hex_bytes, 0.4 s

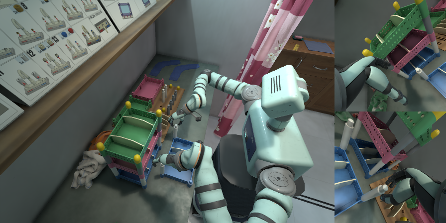R 73 756 552, -3 100 0, -100 -3 -8, 27, tips 13 19 104, 21 58 105, 5 59 104. L 19 631 250, 0 100 1, 97 0 -26, 81, tips 13 10 103, 20 -89 104, 6 -90 105. Base. Camera 935, 2 76 65, 100 -3 0

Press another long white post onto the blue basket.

3C18AA7C582380B8DD87B8007EA7FF7FA80F80080080C8068058007FF800800800000800800800800800800800800800800800800
